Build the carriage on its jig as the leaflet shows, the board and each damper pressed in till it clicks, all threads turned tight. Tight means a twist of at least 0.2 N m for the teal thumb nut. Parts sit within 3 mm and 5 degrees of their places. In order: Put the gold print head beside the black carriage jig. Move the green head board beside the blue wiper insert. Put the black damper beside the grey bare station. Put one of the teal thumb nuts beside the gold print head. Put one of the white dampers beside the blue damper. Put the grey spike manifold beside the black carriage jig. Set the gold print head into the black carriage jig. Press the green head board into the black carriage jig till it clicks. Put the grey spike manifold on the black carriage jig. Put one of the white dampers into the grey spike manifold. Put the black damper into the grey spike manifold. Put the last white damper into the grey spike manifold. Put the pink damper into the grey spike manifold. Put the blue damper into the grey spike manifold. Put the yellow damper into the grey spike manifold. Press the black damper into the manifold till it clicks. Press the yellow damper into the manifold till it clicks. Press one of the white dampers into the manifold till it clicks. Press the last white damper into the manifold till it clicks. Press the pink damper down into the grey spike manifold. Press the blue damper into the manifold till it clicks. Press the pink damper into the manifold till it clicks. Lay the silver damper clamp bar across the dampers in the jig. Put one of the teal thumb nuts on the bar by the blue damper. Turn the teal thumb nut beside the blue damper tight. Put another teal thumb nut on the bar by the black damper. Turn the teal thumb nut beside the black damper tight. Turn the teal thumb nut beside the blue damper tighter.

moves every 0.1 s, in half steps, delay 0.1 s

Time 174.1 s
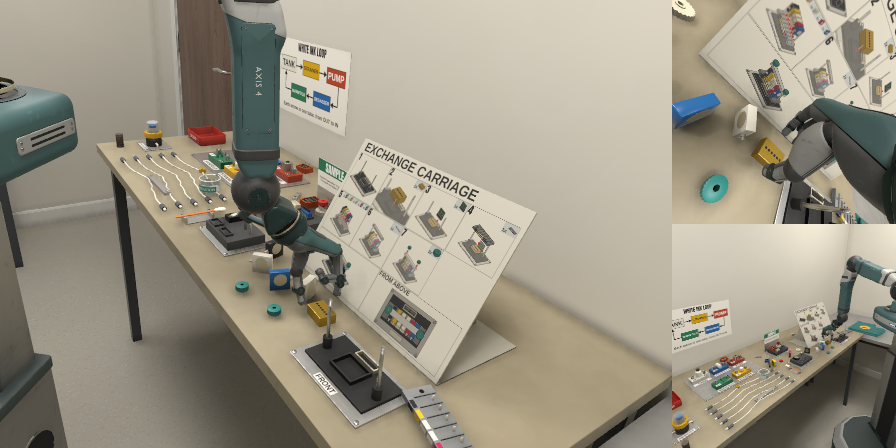C526 R501629444509599486587499549036t515512624i515582625m506544574e464489432

hold
hold
R498510501498498501500t500506500i500495500
R498520501
R498522501498498501500t500506500i500495500
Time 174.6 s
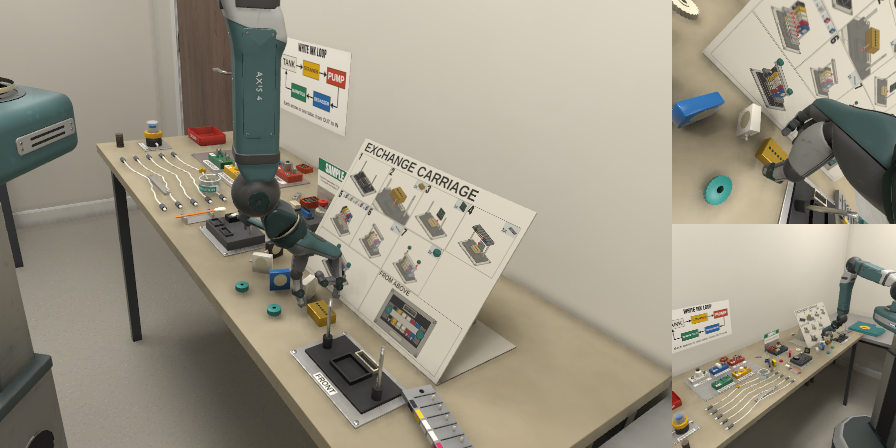C526 R501631445508599485587500550033t515514624i515580625m506544574e464490432

R500516500t500504500i500495500
R500512500t500503500i500495500
R500508500t500503500i500495500
R500504500t500503500i500496500
Rt500504500i500496500
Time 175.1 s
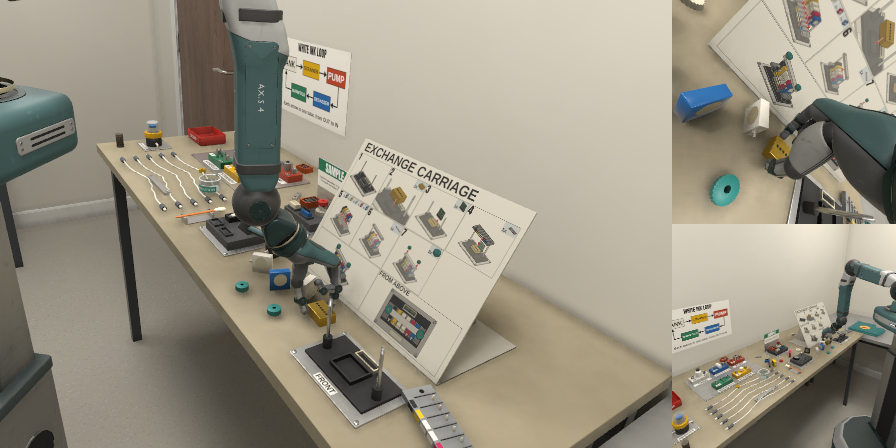C526 R501634445508598485587501550023t515520624i515573625m506544574e465494433

Rt500504500i500496500
Rt500504500i500496500
Rt500499500i500498500
Rt500503499i500497499m500500499
R500500500499498498500t501507499i501493499m500500497
R498502501492488495500
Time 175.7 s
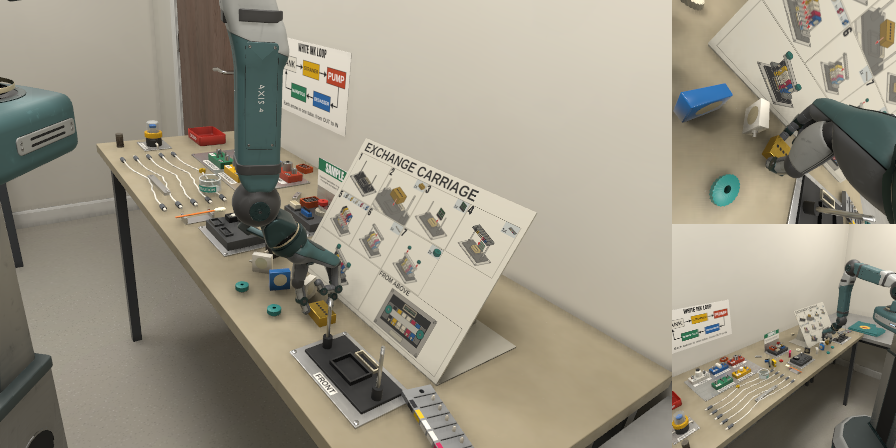C526 R501634445508598485587501550020t515522624i515569625m506544574e465494433

R497504502485476488500t501508499i501493499m500500497
R495504503480470484500i501492498m500500497
R494504502479468482500t500508498m500500497
R494504502478468481500m500500497
R494504502478466476500
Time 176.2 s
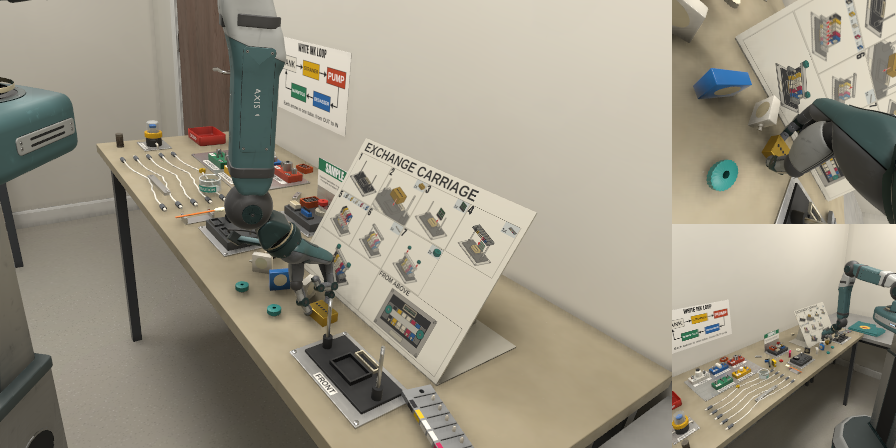C526 R501635445523594475574500567017t516524624i516569625m506544569e465496434

R492506503477466472500m500500497
R492506503480470472500
R496504500486482483500m500500497
hold
R500500500499498498500m500501498
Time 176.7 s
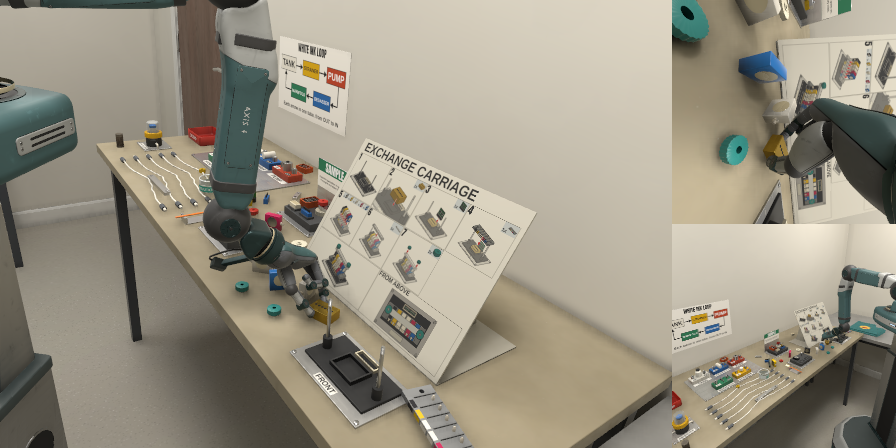C526 R500635445550581469554500584017t515524624i516569625m506544565e466502437

R500500500
hold
hold
hold
R500492500t500511498i501488497
R502478499t500513498i501487497
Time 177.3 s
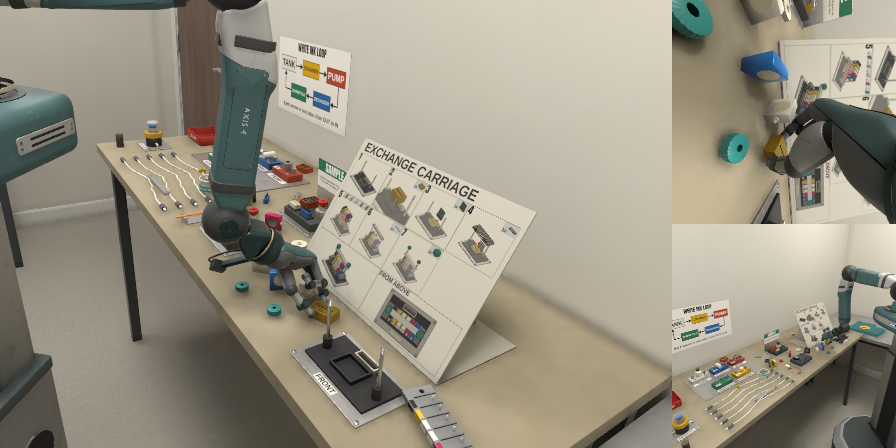C526 R500635445550581469553500585018t515524624i516569625m506545563e466502437

R506456494500502500500
R513440487501504502500t501513497
R535428470500512504500i502487497m500500499
R557426449501518509500
R566434429500524512500
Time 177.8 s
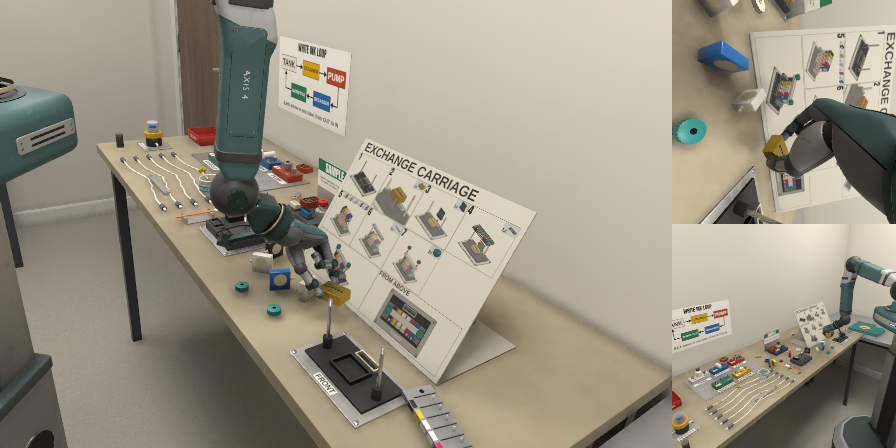C526 R505621440546582466559501581017t515525624i515568625m506545563e464489433

R565448413502528511500
R544476398504532507500
R516508392507532503500
R493542404507528500500
R482564428506522498500
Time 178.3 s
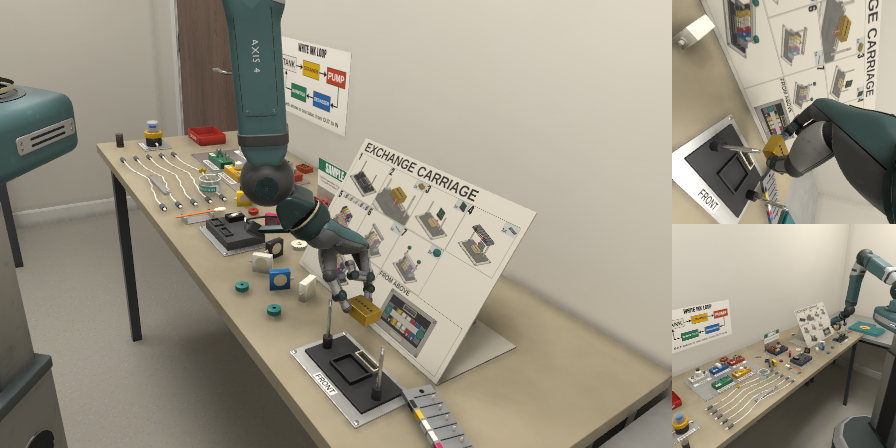C526 R516615416530587460578502563017t515525624i515568625m506545562e463479416

R486564459503514498500
R492552484
R497530495
R499510498
hold
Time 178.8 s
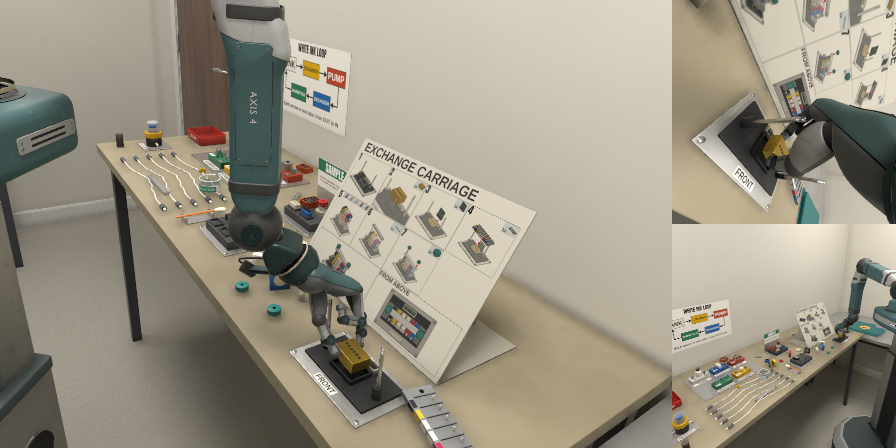C526 R513628408527587460583500556017t515525624i515568625m506545562e468492410

hold
R498502501498498497500
R498506501496496493500
R496510500496496493500
R498512501496496493500
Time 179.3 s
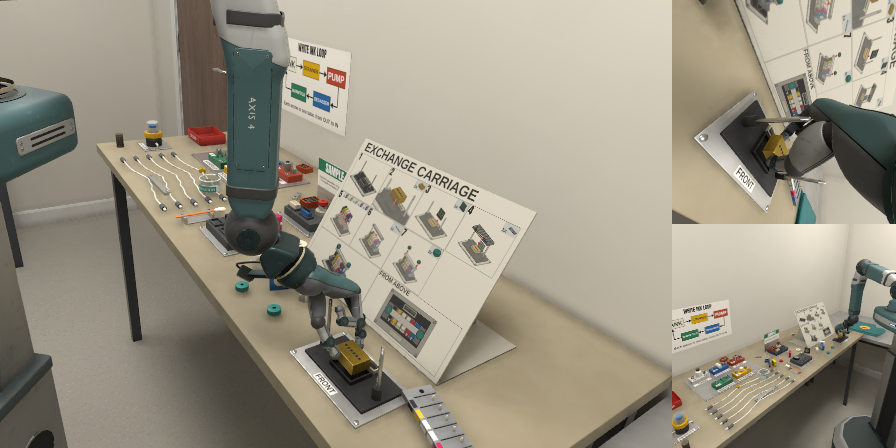C526 R513628408531586459582498558017t515525624i515568625m506545562e469493410

R498514501
R500514500
R499514498
R497518499
hold
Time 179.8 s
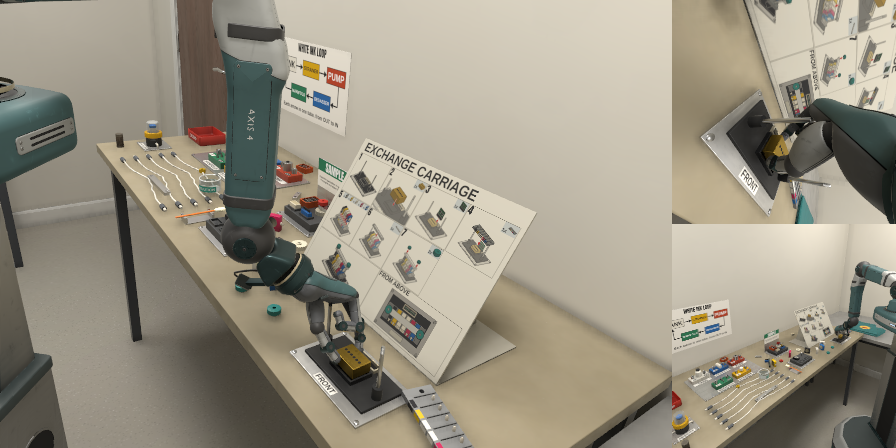C526 R513631409533584458581497559017t515524624i515568625m506545562e470497411

hold
R497516499
hold
R496516505
R495508508
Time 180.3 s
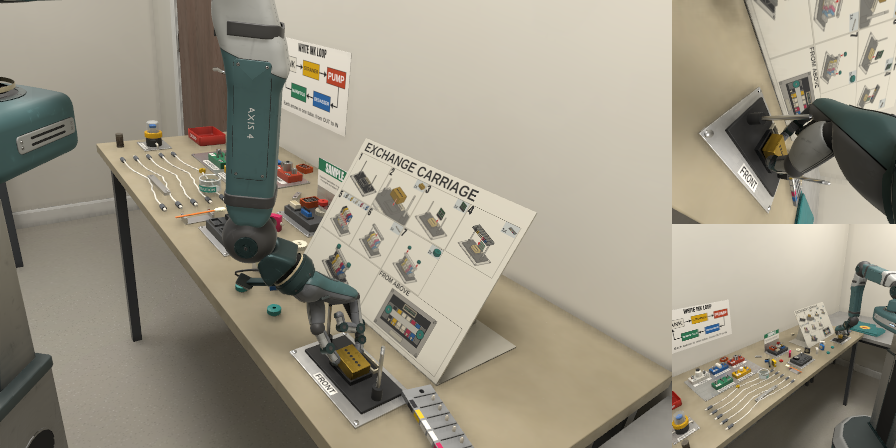C526 R513630407532585457581499558017t516524624i516568625m506545562e470496410

R493500507
R493500507500498496500
R493502507
R493508507
R493516504
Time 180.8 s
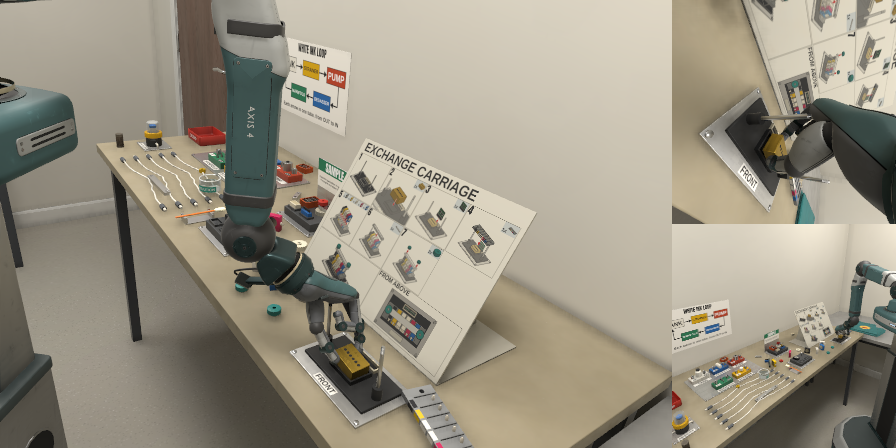C526 R513630408532585458582498558017t516525624i515568625m506545562e469496410

R497518502
R500518500
R501516497
hold
R499516498
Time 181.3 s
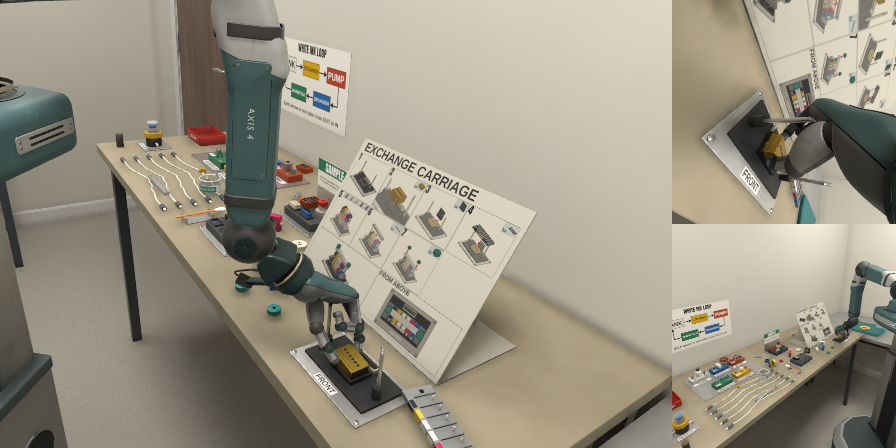C526 R513631408532585458581498558018t515524624i515568625m506545562e470497411

hold
R498514501
R498500501
R498484501
R500482500497498495500
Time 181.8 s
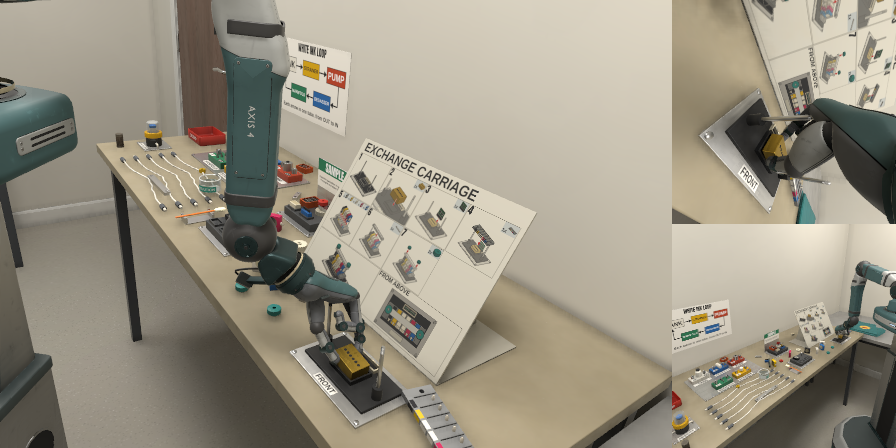C526 R513629407532585458582498558018t515524624i515568625m506545562e469495410

R500486500
hold
R501498502499498498500
hold
R500498500
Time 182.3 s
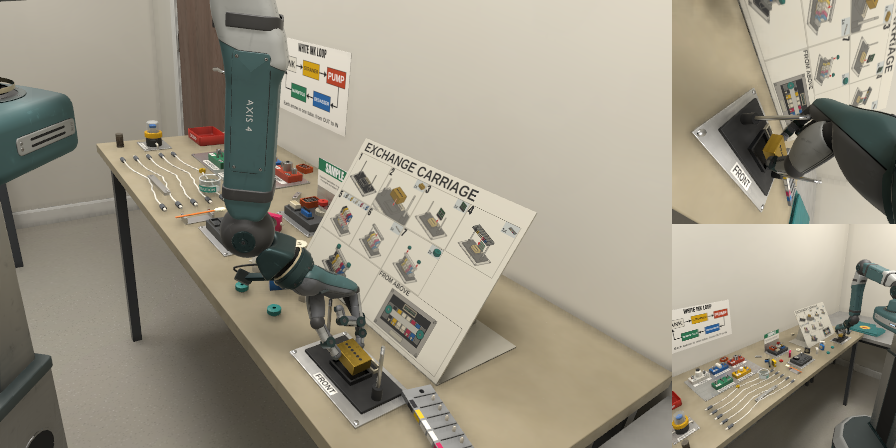C526 R513627408534584457581497559018t515524624i515568625m506545562e469494410

hold
R499502498
R500504500499500503500
R500504500
R499506503499500503500
R498512501
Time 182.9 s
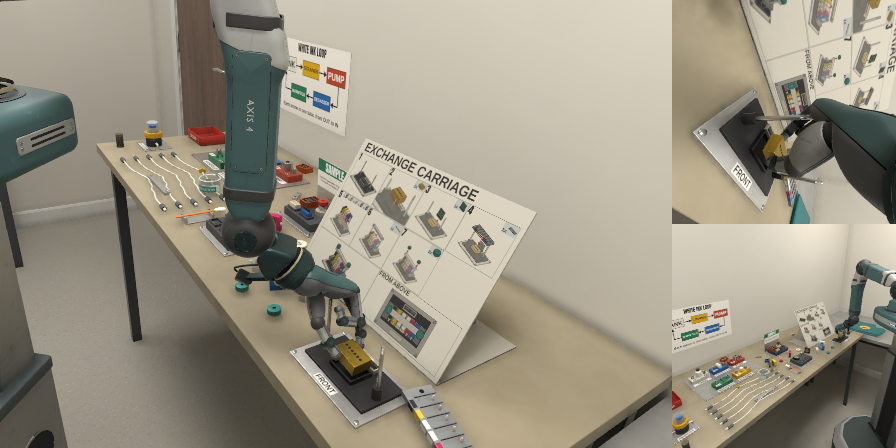C526 R513628408533584457580498559018t515524624i515568625m506545562e469494410

R500516500
R502512499
R501506497
R501508497
R500512500
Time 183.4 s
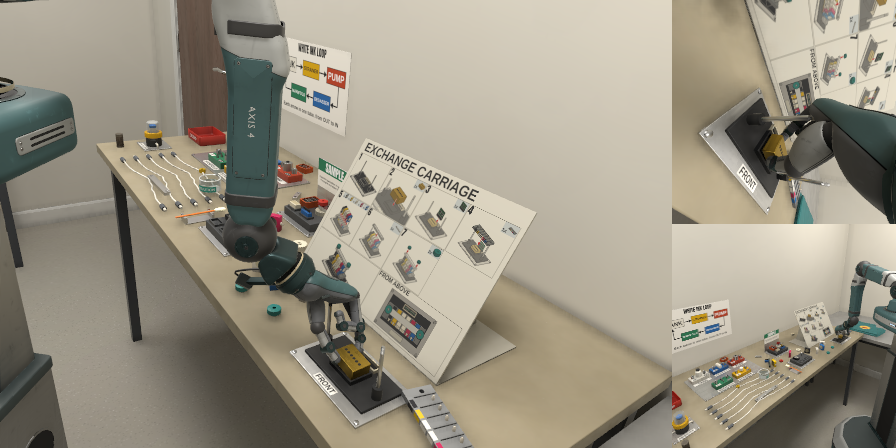C526 R513630408532584457581499559018t516524624i515568625m506545562e469496410

R498514501
R498518501
hold
hold
hold
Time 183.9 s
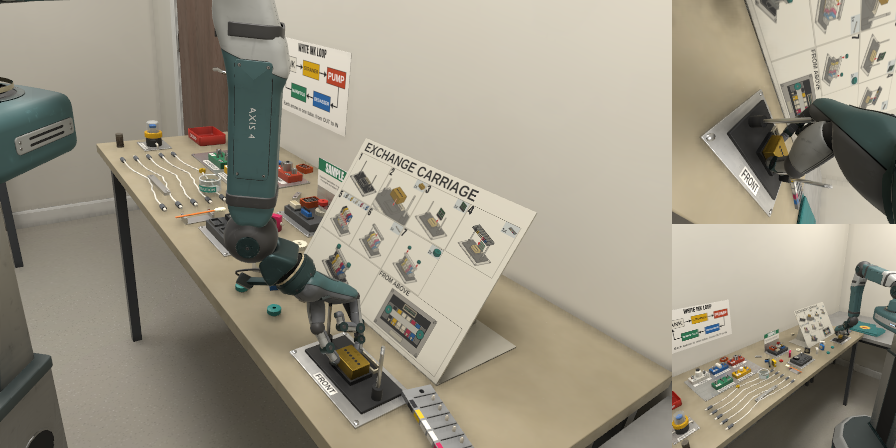C526 R513631408532585458581499559018t515523624i515567625m506545562e470496411

hold
R498506501
R497498499
R499498498
R500502500
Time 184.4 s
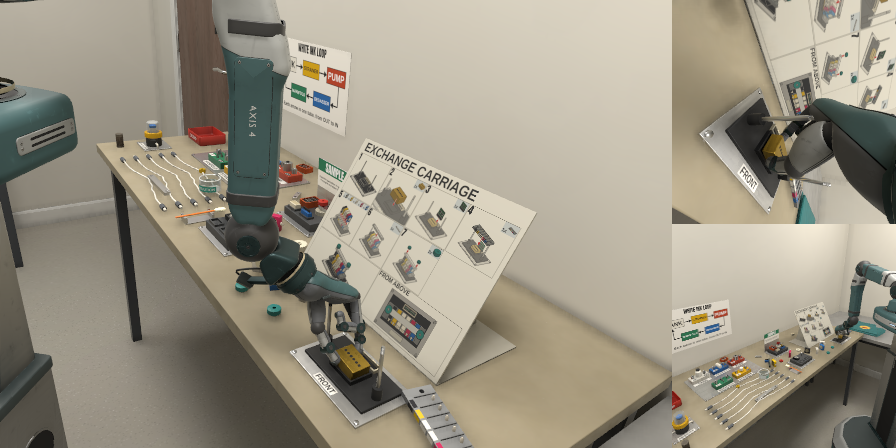C526 R513630408531585457581500559018t515524624i515567625m506545562e469496410

R499508503
R499514503
R498516504
R497516502
R498516501
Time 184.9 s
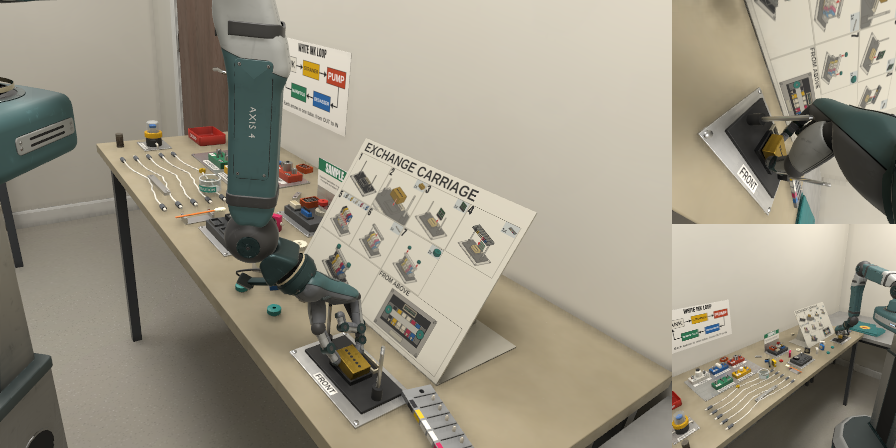C526 R513631408531585458581499559018t516524624i515567625m506545562e470496411

hold
R498514497
hold
hold
R498506494
R498500494
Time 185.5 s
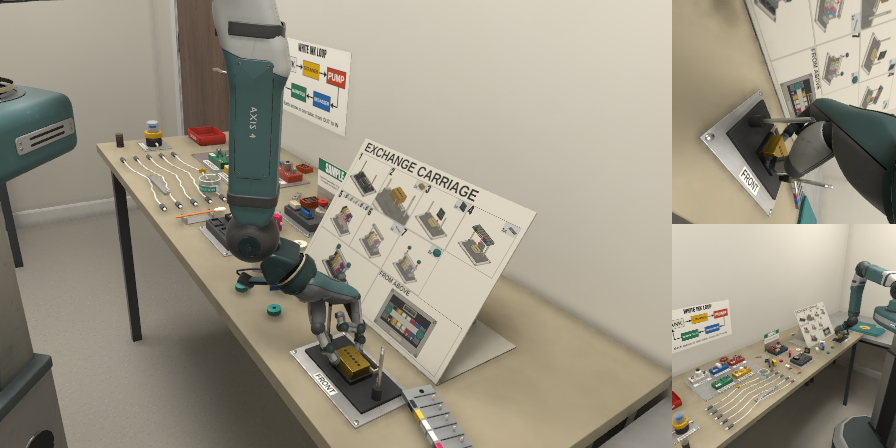C526 R513631408531585458581500559018t515523624i515567625m506545562e470496411

R498500497
hold
R497508499
R498514501
R498516504
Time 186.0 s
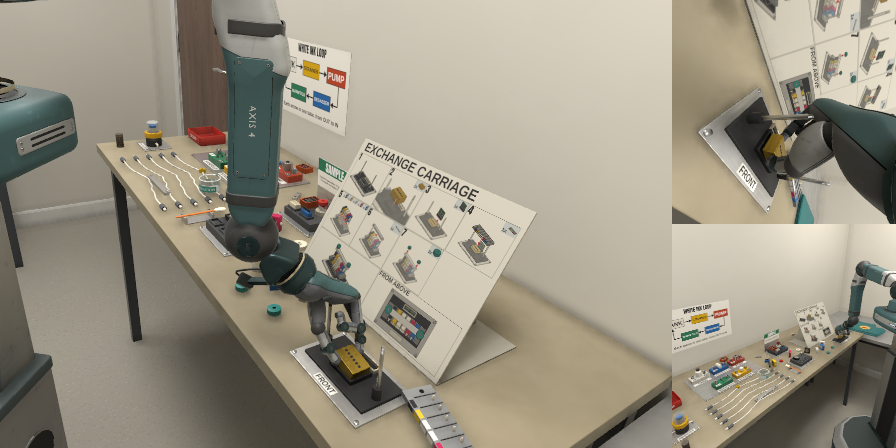C526 R513630407532585457581500559018t516524624i515567625m506545562e469496410

R497518507
hold
hold
R497514499
R497514499495496496500
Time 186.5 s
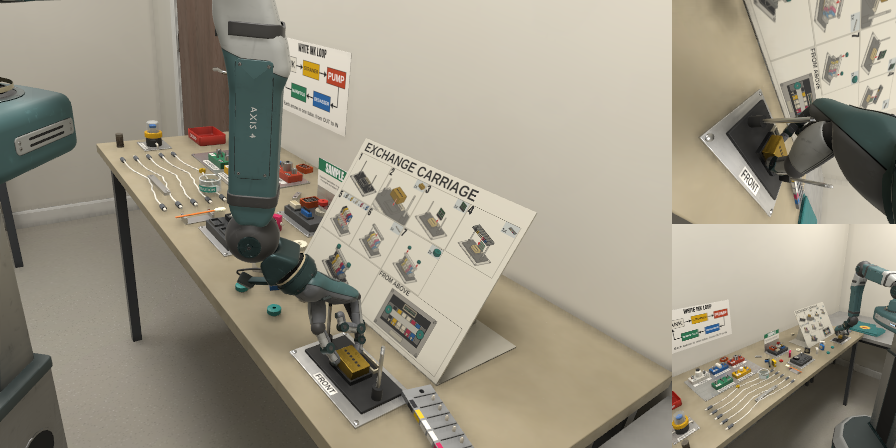C526 R513631409531586458581499559018t515523624i515567625m506545562e470496411

hold
hold
R498506497
R498500497500500496500
R497500499
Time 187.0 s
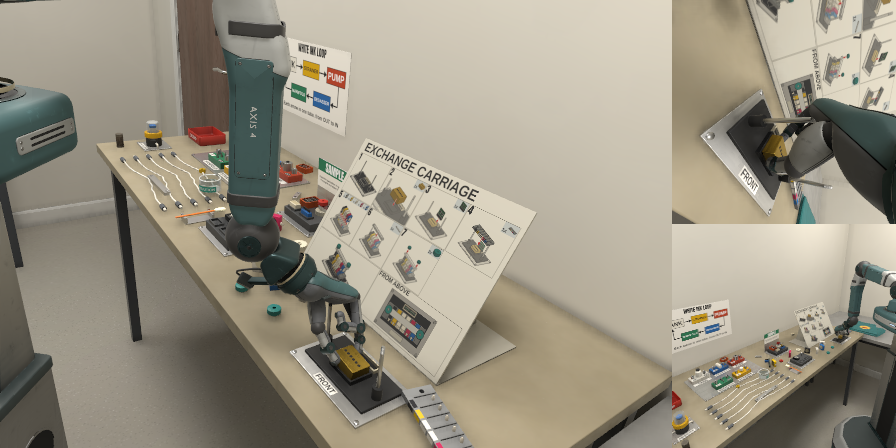C526 R513631408531585457581500559018t515523624i515567625m506545562e469496410

R497504502
R498510504
R498514504
R498516504
R496516505
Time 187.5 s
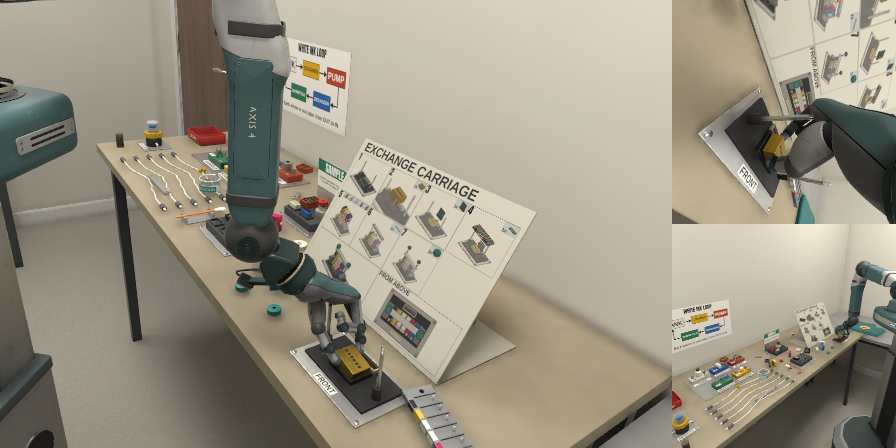C526 R513631408532585458581499559018t515524624i516567625m506545562e470496410

R497516502496496498500
R498514501
hold
hold
R497498499
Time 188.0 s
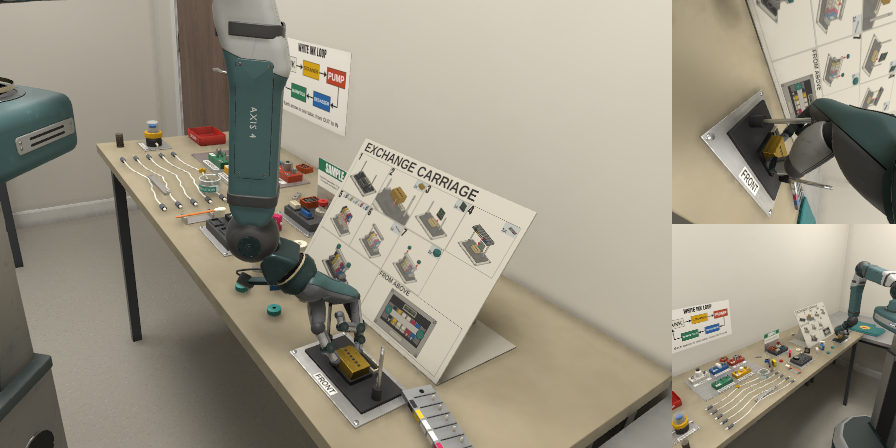C526 R513631409531585458580500559018t515523624i515567625m506545562e470496411

R498484501500498496500
R498482504502500492500
R499486506501500490500
R500492504
R499498503
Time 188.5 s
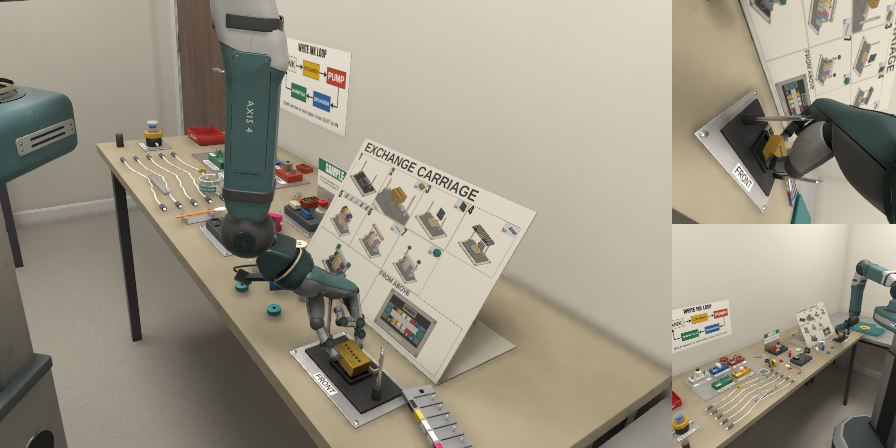C526 R513628408534584458581497559018t515523624i515567625m506545562e469494410

hold
hold
R498502501
R499504498
R499504498
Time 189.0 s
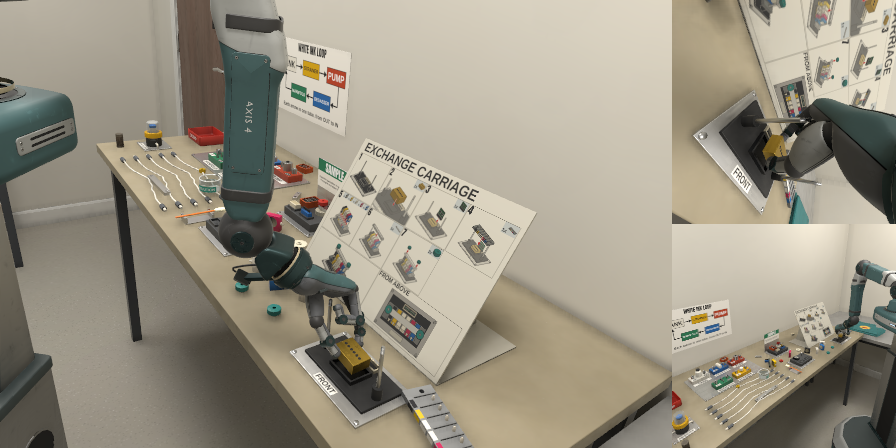C526 R513628408535584458580496559018t515523624i515567625m506545562e469494411

R499506498
R500512500
R500514500
R502510499
R502508496
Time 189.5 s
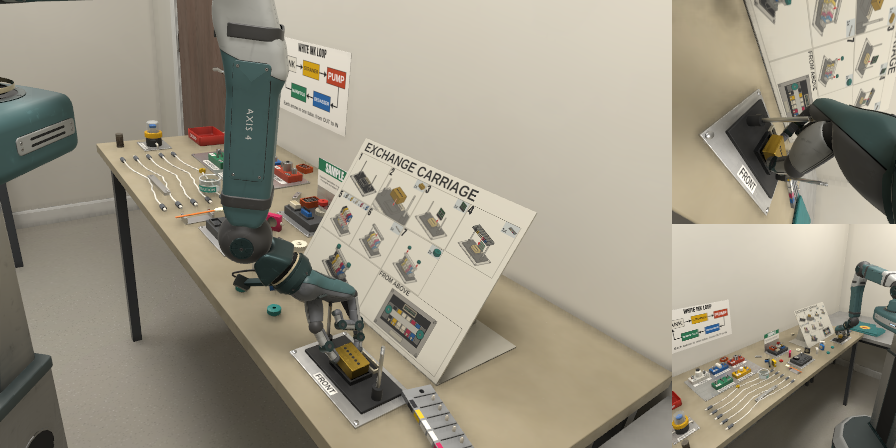C526 R513630408535583458580496559018t515523624i515567625m506545562e470497411

R501508497
R498512501
R496518505501498502500
R496522505
hold
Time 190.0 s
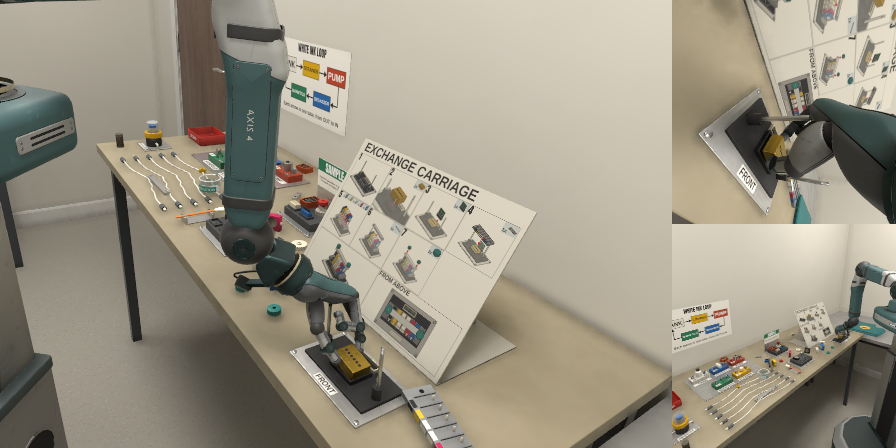C526 R513630408534584457581497559018t515523624i515567625m506545562e470497410

R497518502499498498500
hold
hold
R498508504
R498498504
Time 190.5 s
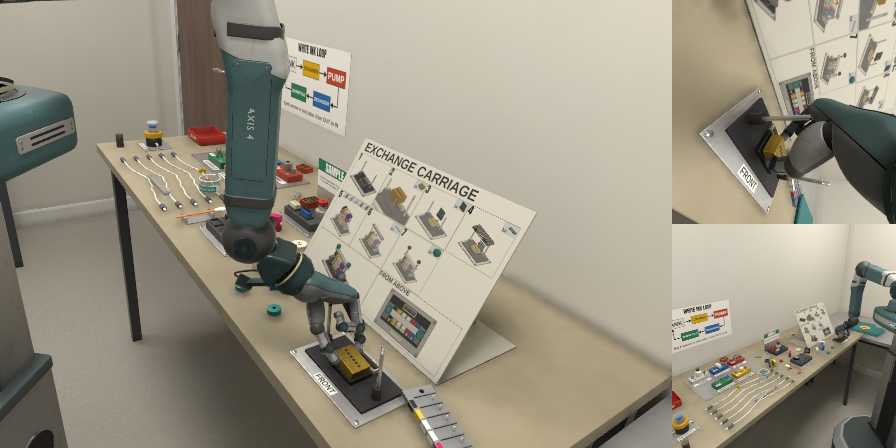C526 R513630408533584457581498559018t515523624i515567625m506545562e470497410

R499498503500498496500
R499502506
R499510506
R499516503
R498518504
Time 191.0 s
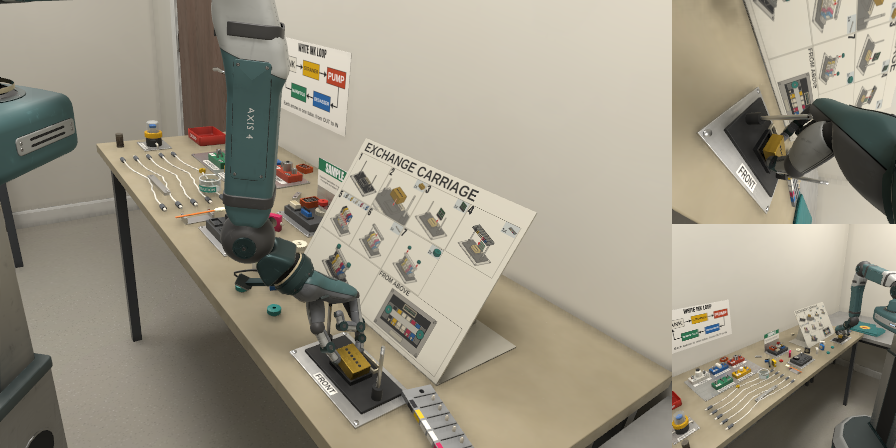C526 R513630408534584458581497559018t515524624i515568625m506545562e470496410

R497520502
hold
hold
R496508498
R496500500
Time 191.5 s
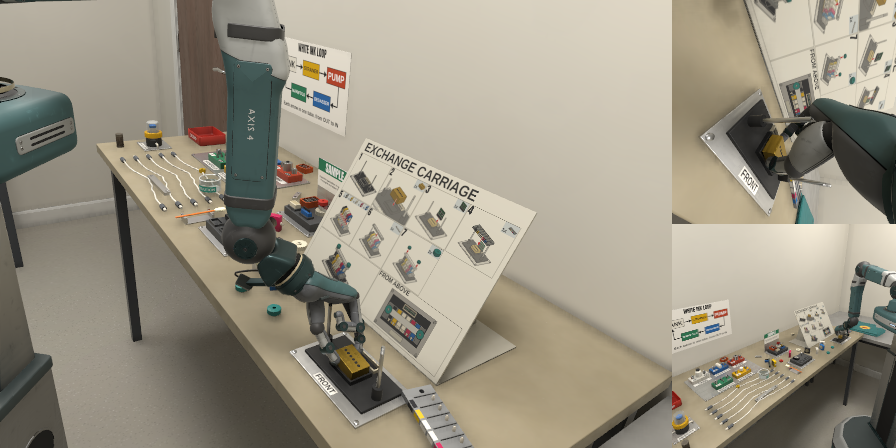C526 R513631408533584458581498559018t515523624i515567625m506545562e470497410

R497502502
R495504503
R495510503
R497518502
R496520505
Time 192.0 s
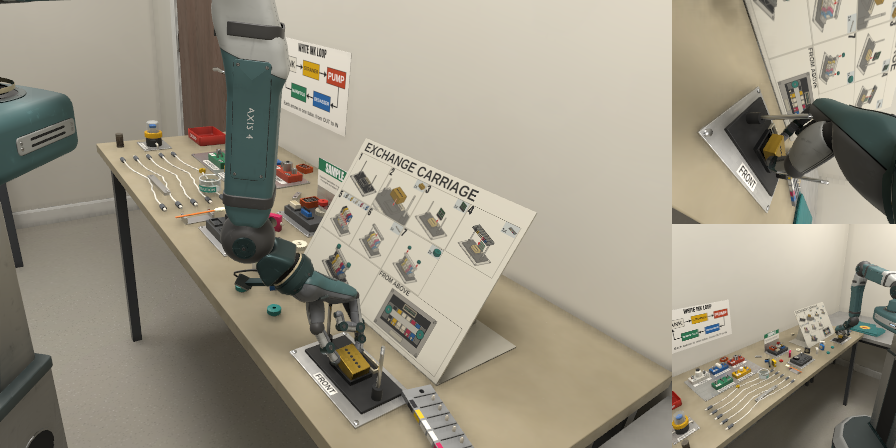C526 R513630407533584457581497559018t515524624i515567625m506545562e470496410

R494520506
R495520503
R497518502
hold
R497516499
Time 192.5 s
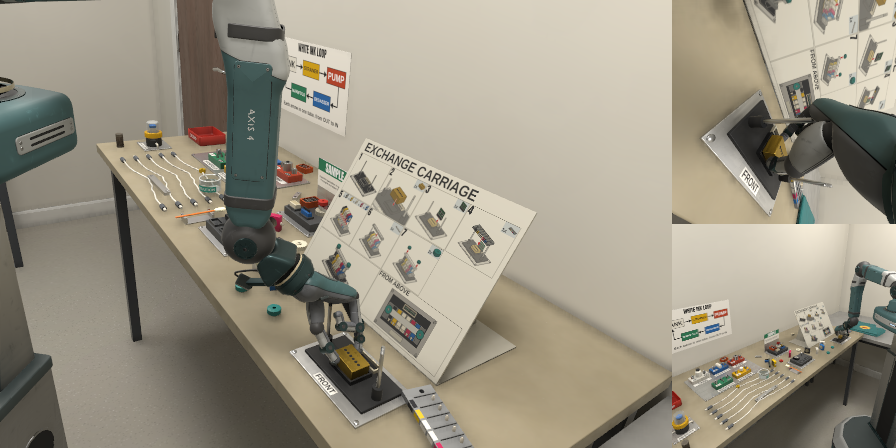C526 R513631409533585458581498559018t514523624i515567625m506545562e470497411

R498514501
R497508502
R494504506
R495506508
R497508507
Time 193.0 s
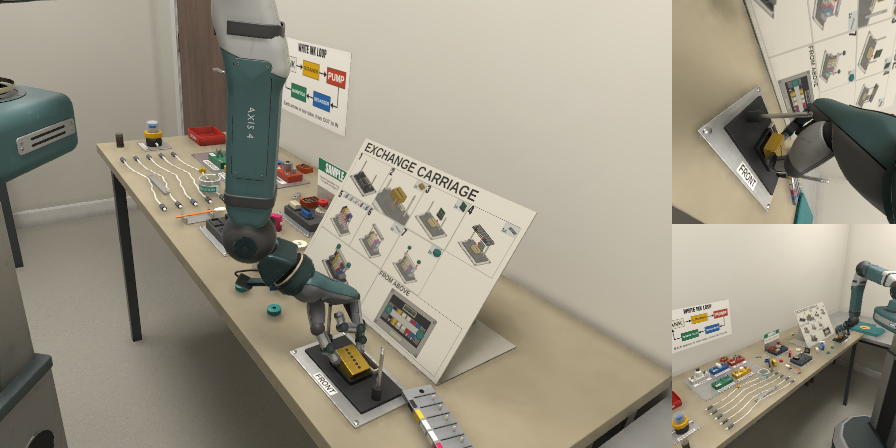C526 R513630407532584457581498558017t516525624i516569625m506545562e469496410

R496512505
R496516505
R496518505
R496520505
hold
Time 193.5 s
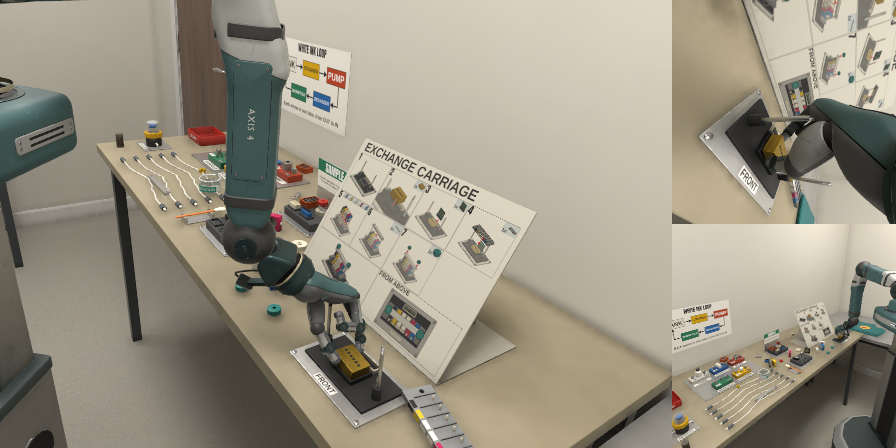C526 R513631408533585458581497558018t516523624i515567625m506545562e470497411

hold
R499516498
hold
R496514505
R495502508
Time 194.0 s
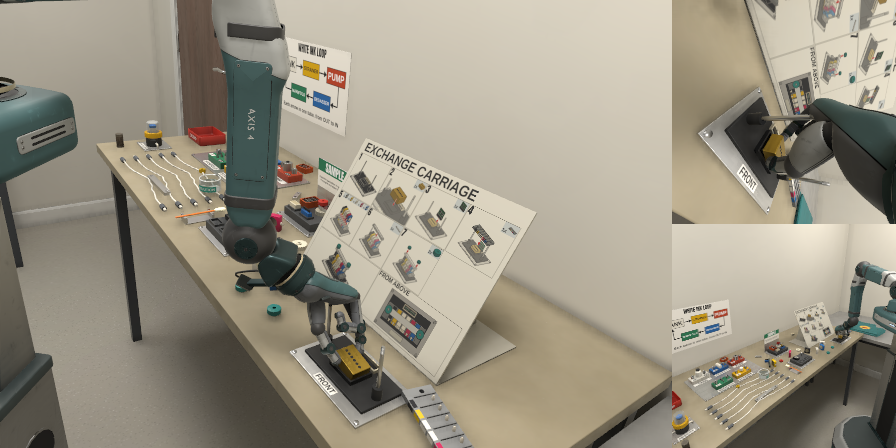C526 R513630407533584457581498558018t516524624i516567625m506545562e470497410

R497488509
R498484508499498491500
R499486506500500488500
R498494504500500493500
hold
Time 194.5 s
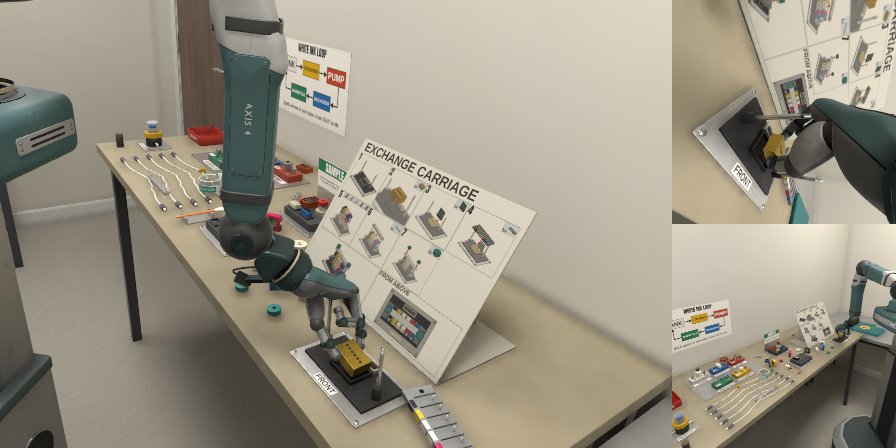C526 R513628407536583458581495559017t516524624i515568625m506545562e469495410

R501500502
hold
R500498500
R500490500
R499480498499500498500
